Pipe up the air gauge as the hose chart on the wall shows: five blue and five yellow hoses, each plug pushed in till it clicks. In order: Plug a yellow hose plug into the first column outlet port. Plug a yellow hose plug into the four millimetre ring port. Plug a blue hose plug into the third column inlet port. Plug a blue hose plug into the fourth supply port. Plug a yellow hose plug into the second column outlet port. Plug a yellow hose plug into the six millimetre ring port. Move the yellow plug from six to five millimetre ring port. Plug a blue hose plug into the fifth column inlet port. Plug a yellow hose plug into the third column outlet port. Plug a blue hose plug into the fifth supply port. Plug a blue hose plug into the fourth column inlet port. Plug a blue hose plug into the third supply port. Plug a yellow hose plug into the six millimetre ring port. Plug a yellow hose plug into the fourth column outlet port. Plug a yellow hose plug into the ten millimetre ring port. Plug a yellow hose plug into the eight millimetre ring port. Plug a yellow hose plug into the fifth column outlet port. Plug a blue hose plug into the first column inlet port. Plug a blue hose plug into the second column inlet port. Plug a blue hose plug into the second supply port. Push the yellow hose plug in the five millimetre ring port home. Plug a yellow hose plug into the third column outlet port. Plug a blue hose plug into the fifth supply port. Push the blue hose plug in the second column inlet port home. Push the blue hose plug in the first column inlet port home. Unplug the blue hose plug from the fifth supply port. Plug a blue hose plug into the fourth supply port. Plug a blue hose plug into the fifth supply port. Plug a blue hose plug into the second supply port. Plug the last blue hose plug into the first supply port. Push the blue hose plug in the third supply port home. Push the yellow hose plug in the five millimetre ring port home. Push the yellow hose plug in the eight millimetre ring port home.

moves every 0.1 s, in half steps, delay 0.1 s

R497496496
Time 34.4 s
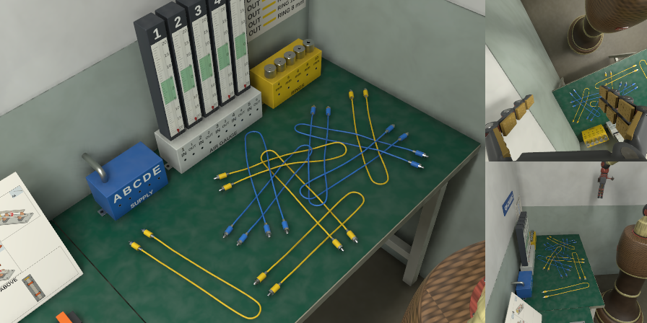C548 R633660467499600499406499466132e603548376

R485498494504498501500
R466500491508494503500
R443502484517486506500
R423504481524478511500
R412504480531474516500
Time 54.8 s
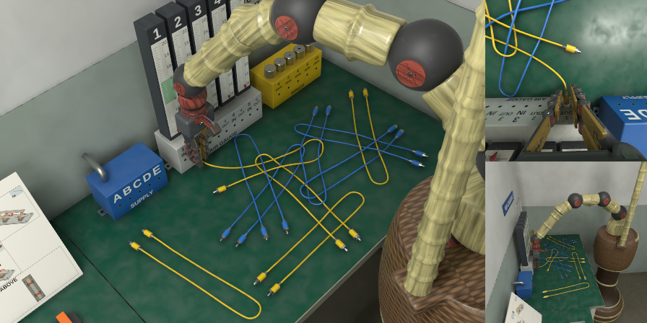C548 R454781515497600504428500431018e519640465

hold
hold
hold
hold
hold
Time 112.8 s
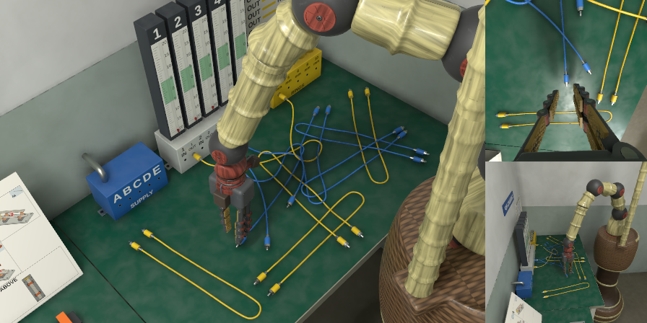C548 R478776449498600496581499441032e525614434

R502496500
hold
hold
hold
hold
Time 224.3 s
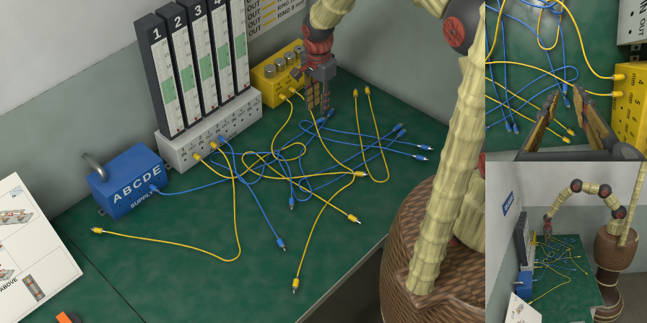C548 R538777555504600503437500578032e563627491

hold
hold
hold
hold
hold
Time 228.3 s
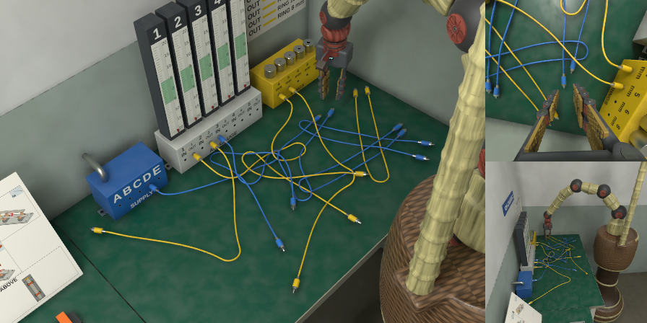C548 R549776567502600505413499550032e570629496

hold
hold
hold
hold
hold
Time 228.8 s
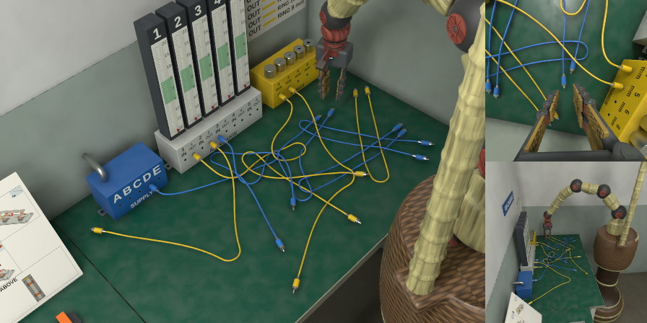C548 R549776567502600505413499550032e570629496

hold
hold
hold
hold
hold
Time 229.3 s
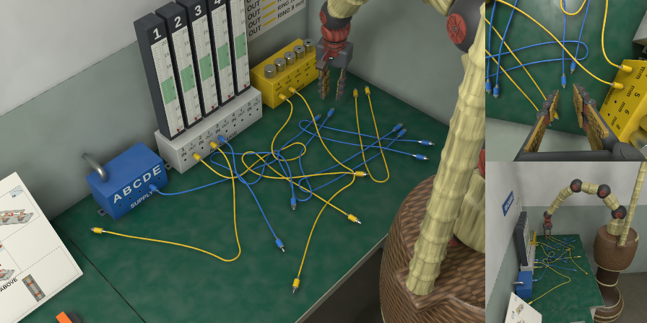C548 R549776567502600505413499550032e570629496

hold
hold
hold
hold
hold
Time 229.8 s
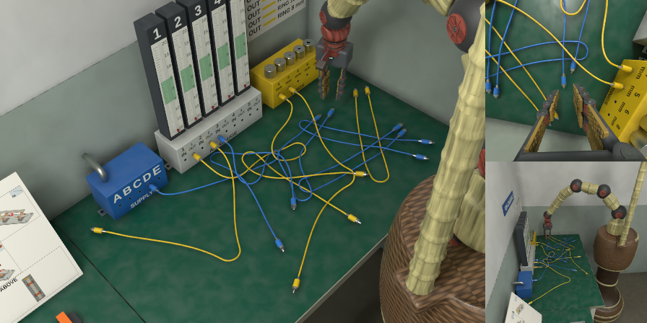C548 R549776567502600505413499550032e570629496

hold
hold
hold
hold
hold
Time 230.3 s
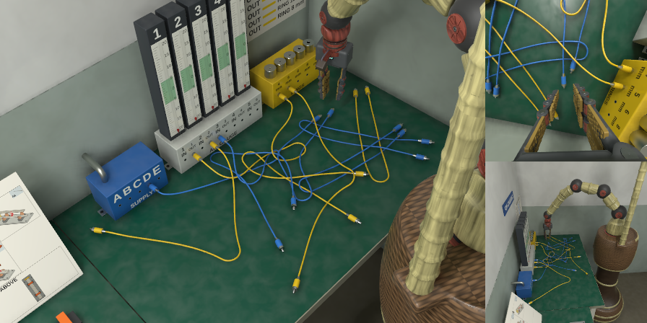C548 R549776567502600505413499550032e570629496

hold
hold
hold
hold
hold
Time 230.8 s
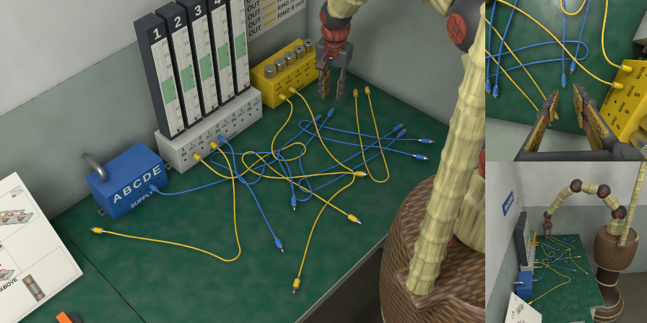C548 R549776567502600505413499550032e570629496

hold
hold
hold
hold
hold
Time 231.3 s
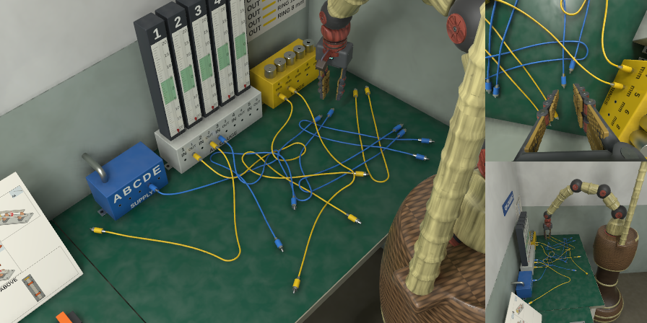C548 R549776567502600505413499550032e570629496

hold
hold
hold
hold
hold
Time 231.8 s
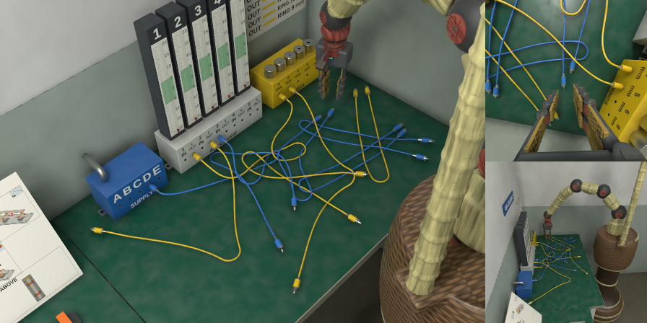C548 R549776567502600505413499550032e570629496

hold
hold
hold
hold
hold
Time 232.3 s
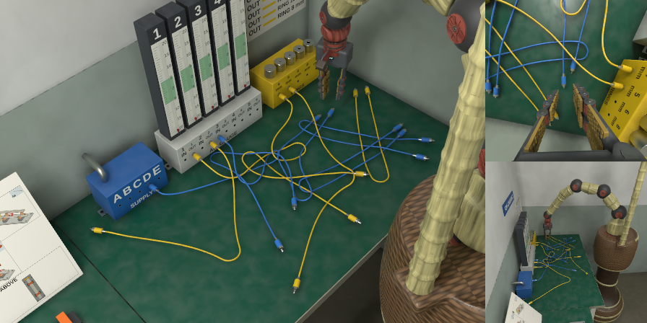C548 R549776567502600505413499550032e570629496

hold
hold
hold
hold
hold
